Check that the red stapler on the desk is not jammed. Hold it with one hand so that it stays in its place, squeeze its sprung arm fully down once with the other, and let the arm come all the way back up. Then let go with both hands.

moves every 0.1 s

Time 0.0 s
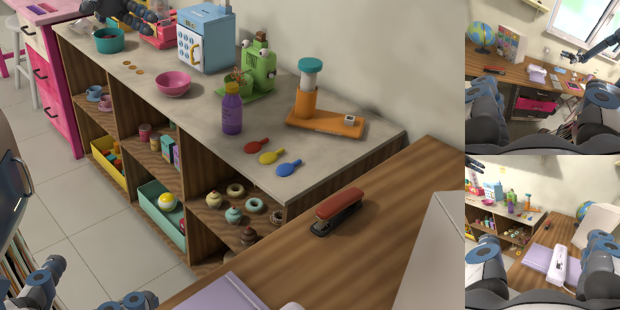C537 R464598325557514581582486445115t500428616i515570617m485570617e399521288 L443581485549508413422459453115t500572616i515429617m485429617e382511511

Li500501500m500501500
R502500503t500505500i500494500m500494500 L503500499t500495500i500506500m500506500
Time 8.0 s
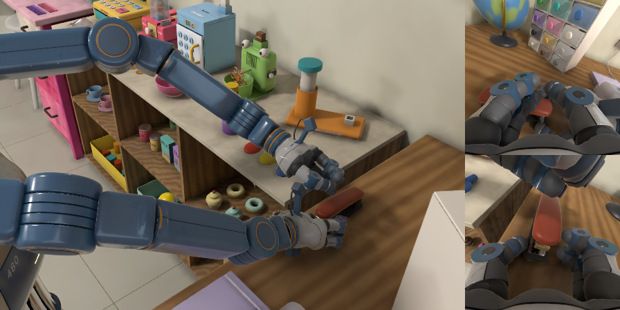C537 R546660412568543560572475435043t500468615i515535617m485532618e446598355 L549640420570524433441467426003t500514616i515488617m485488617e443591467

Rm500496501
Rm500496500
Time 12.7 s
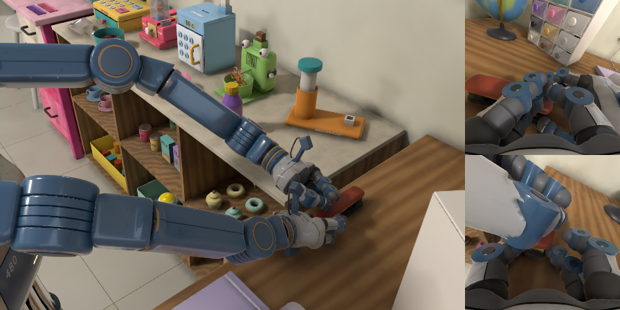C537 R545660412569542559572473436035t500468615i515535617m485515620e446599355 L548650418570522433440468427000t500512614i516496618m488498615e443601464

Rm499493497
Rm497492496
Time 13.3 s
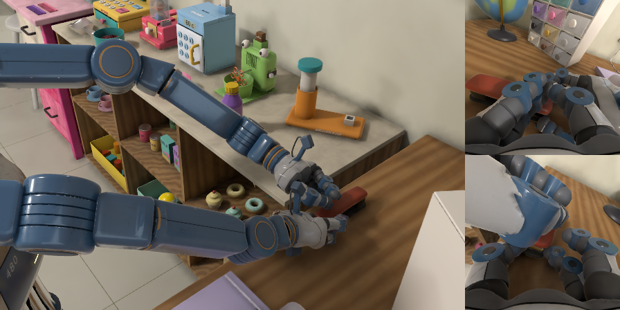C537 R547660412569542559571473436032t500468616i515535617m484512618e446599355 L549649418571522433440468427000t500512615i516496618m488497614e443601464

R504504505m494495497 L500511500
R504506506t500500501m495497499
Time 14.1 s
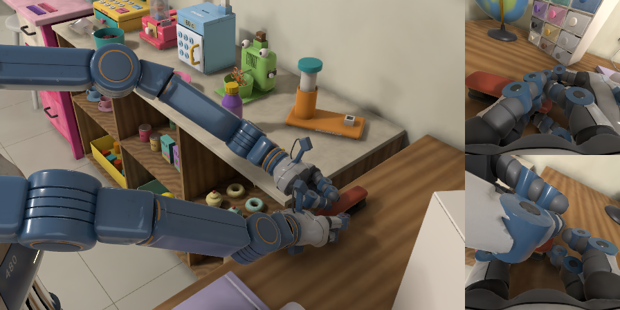C537 R548660413569542559572473435032t500471616i515535617m485516620e446602360 L548651419571521433439469427000t500513615i516496618m492497614e443603463

R502509502t500496500 L500517500
Rt500493500m498495497
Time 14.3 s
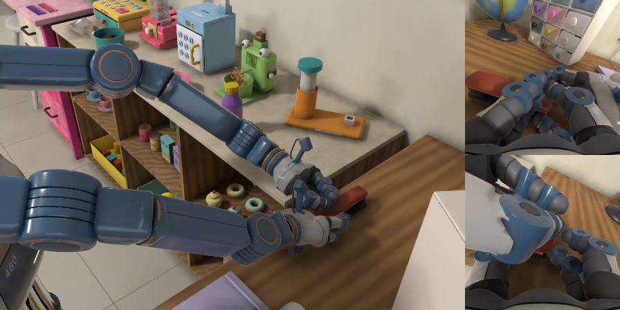C537 R548660413569542559572473435032t500471615i515535617m486516620e446602360 L548651419571521433439469427000t500513615i516496618m492497614e443603463

Rt500492500m497493496
Rt500490501m497491496
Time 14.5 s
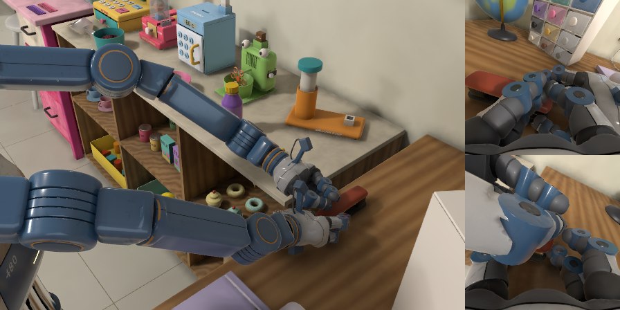C537 R548661413569542559572473435035t500467615i515535617m486516620e446602360 L548651419571521433439469427000t500513615i516496618m492497614e443603463

hold
Rt500498502m495492496 L500515500
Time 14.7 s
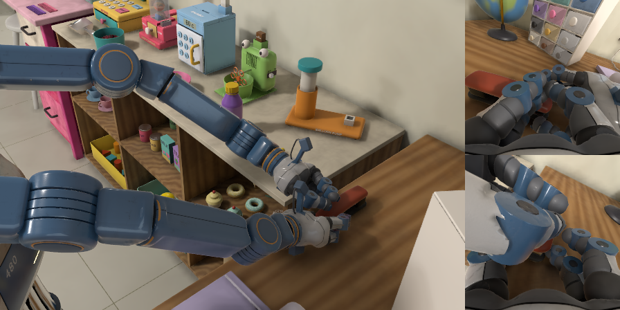C537 R548661413569542559571473435038t500463616i515535617m486514619e446602360 L548651419571521433440469427000t500513615i516496618m493497614e443603463

Rt500503502m494491495 L500512500
R500507502t500504502 L501508500m489492504
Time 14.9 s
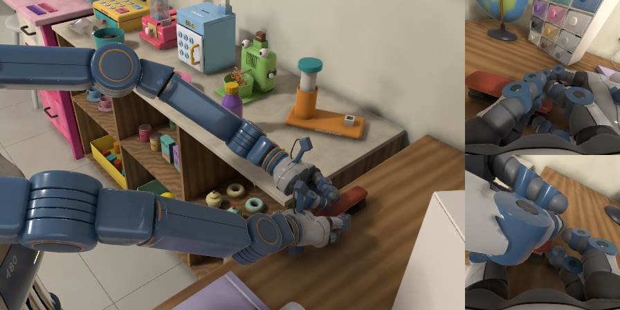C537 R548661413569541559571473435038t500464616i515535617m485514619e446602360 L548651419571521433440469427000t500513615i516496618m492497614e443602464

Rt500504501m494492495 L501507500
hold
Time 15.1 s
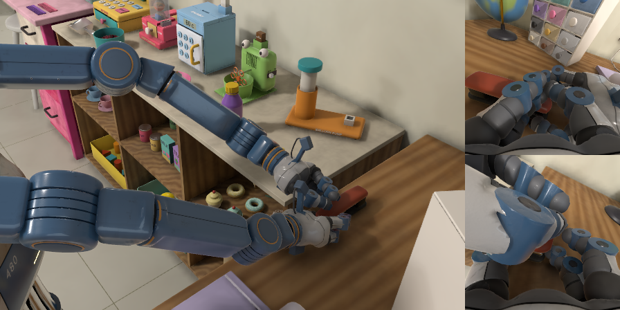C537 R548661413569541559571473436037t500465618i515535617m485514619e446602360 L548650419571522433440468427000t500513615i516496618m491497614e443602464

hold
R502502500500500500500 L502502500500500500500
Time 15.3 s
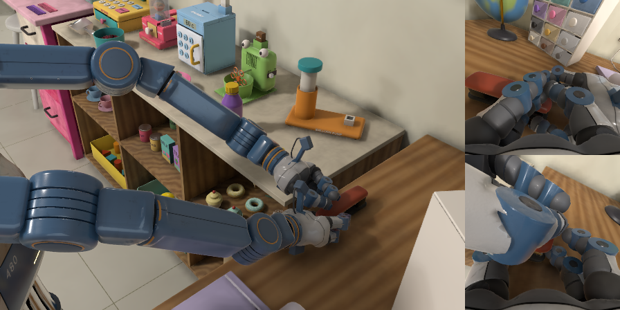C537 R548660413569541559572473436037t500465618i515535617m484514619e446602360 L548650419571521433440468427000t500513615i516496618m491496614e443602464

Rm495492496
Rt500503500 L501505500
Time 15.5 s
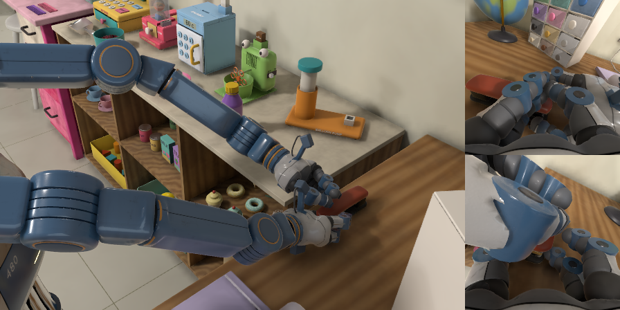C537 R548660413569541559571473436036t500465618i515535617m483513618e446602360 L549649419571521433440469427000t500513615i516496618m490496614e443601464

Rm499493497
Rt500504501m500494498
hold
L501505500
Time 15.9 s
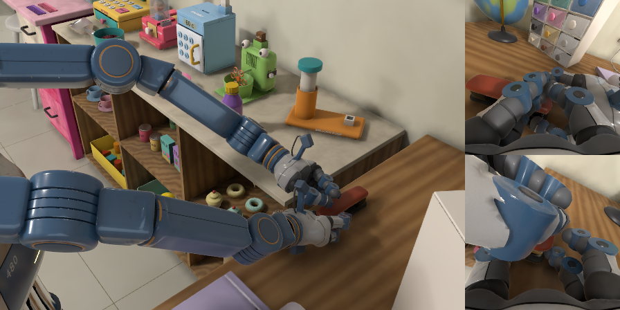C537 R548660413569541559571473436035t500466619i515535617m484513619e446602360 L549649419571521433440469427000t500513615i516496618m490496614e443601464

L501502500
Rm501500499 L502497501
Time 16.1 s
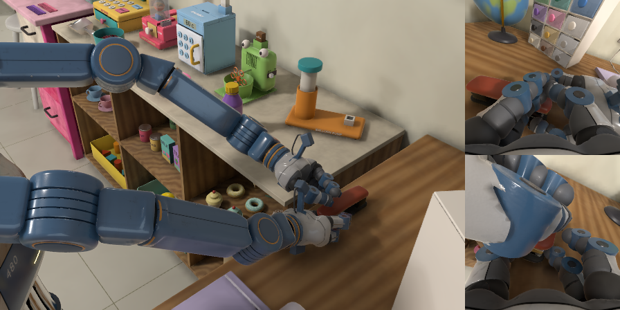C537 R548660413569541559572473436035t500466619i515535617m484513619e446602360 L549648419571521433440469427000t500513615i516496618m490496614e443600464

Rm502501500 L502494502
Rm503502500 L502491507t500496497i499503498m493497501
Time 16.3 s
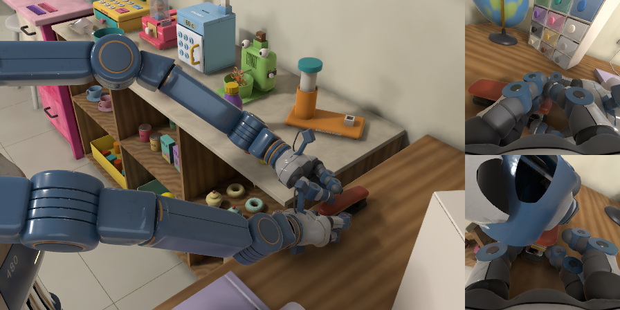C537 R548660413569541560572473436036t500467619i515535617m485515620e446602360 L549646419571521433440469427000t500513615i516496618m487494615e443599465

Rm503501499 L501488514t500491495i499507496m494502499
Rm502499499 L492484523t500490494i500507496m498506498
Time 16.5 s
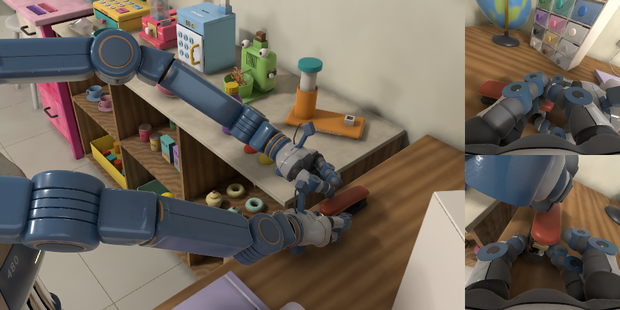C537 R549660413569541560572473435035t500468619i515535617m486516620e446602360 L549643423571522433440468427000t500509613i515498617m482494615e443596466

Rm501495498 L482481530m500507498
L474483532t500497499i500503498m501503501
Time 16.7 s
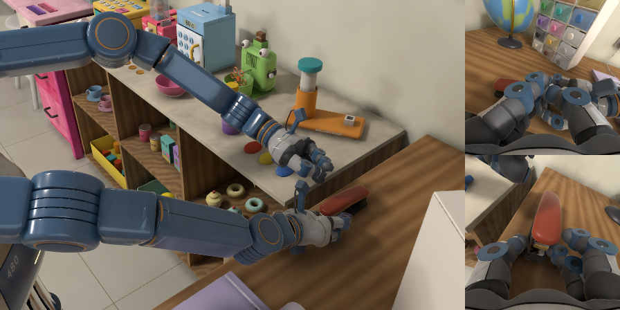C537 R549660413569541559572473435035t500468619i515535617m487516619e446602360 L544639430571521433440468427000t500507612i517498616m482497615e440590474

L469487529t500503503i499498501m501498503
L471491523
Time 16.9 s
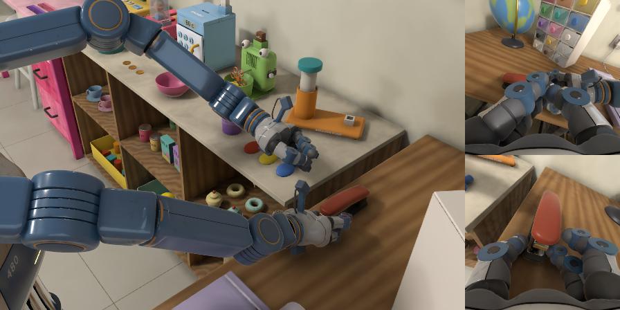C537 R549660413569541559572473435034t500468619i515535617m487515619e446602360 L538637437571522433440468426000t500508614i517498617m483496617e436584482

L476494518m501498502
L483496511
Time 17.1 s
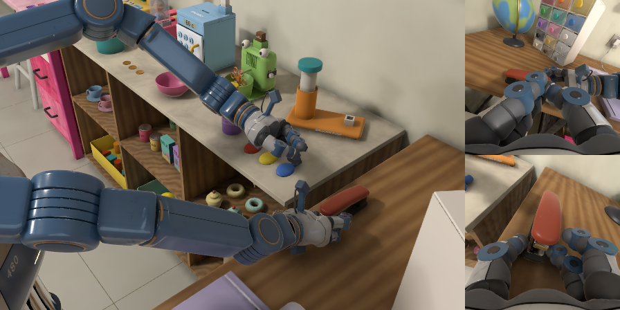C537 R549660413569541559572473435034t500468619i515535617m487515619e446602360 L533635440571522433440468426000t500509614i517497617m483494618e432581488

L490498506m501501500
L496499503t500498498i498502499m501504498
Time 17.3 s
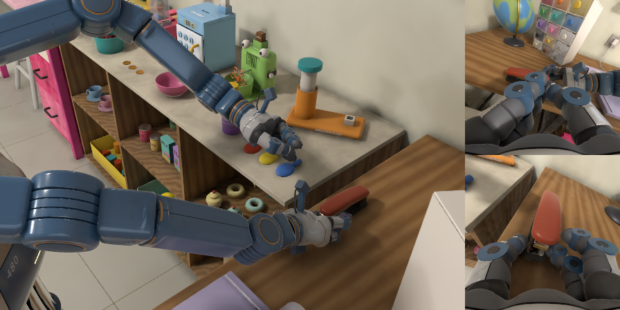C537 R549660413569541559572473435034t500468619i515535617m487515619e446602360 L531635441571522433440468427000t500509614i517497617m484494619e430580490

Lt500494495i498505497m501508495
L500500500
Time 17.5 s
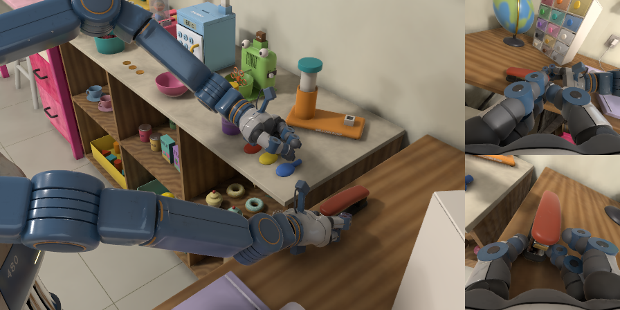C537 R549660413569541559572473435034t500468619i515535617m487515619e446602360 L531635441571521433440468427000t500508613i516498617m484496618e430579490

Lt500499500i499500500m501502499
Lt500502502i499498501m501498501
Li499498501
L500501500
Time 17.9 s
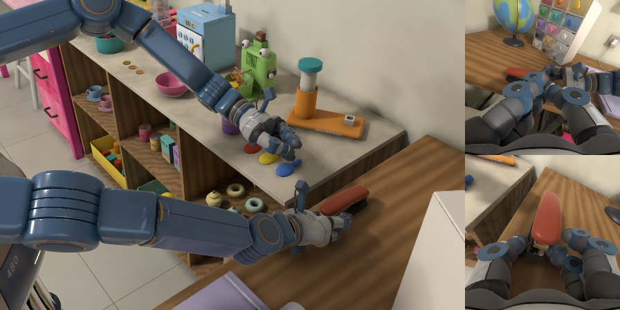C537 R549660413569541559572473435034t500468619i515535617m487515619e446602360 L531635441571521433440468427000t500509614i517497617m484496618e430579490

L501501500m501500500
hold
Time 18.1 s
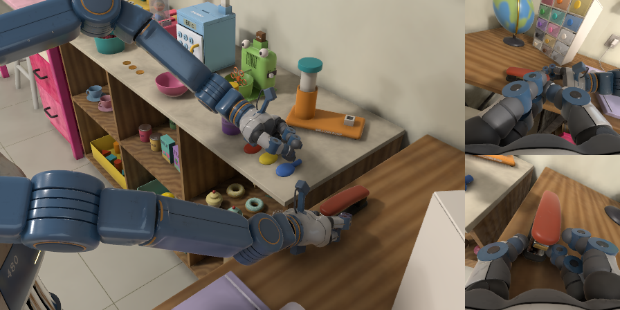C537 R549660413569541559572473435034t500468619i515535617m487515619e446602360 L531635441571521433440468427000t500509614i516496617m484495618e430580490

Lm501501500
hold
